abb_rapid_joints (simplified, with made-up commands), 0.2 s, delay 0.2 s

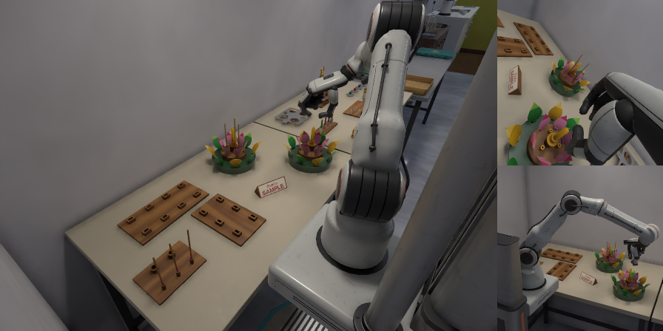R joints 67 32 84 17 92 -142, 429 -455 212, 11 5 -99, 84 53 12, 13, tips 24 42 154, 25 91 157, 9 61 105, -14 58 94, -30 56 84. Torso joints 551. Base. Camera -41 508 698, 53 -62 -57, -76 -65 -1
MoveAbsJ [66.6,31.8,84.1,17.4,91.7,-142.3], v10, fine, tool0;
g_MoveTo 12.8;
Set_thumb [24.4,42.4,154.4];
Set_index [24.7,91.5,156.8];
Set_middle [9.0,61.5,105.4];
Set_ring [-13.9,57.6,94.1];
Set_little [-30.1,55.9,84.1];
Set_torso [551.3];
Set_base [0.0,0.0,0.0];

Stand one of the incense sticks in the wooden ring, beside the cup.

MoveAbsJ [64.6,22.9,84.3,15.8,95.4,-134.3], v300, fine, tool0;
g_MoveTo 9.8;
Set_thumb [24.5,44.6,154.2];
Set_index [24.7,87.7,155.9];
Set_middle [9.0,61.4,103.1];
Set_ring [-13.8,57.6,91.9];
Set_little [-30.2,55.9,82.6];
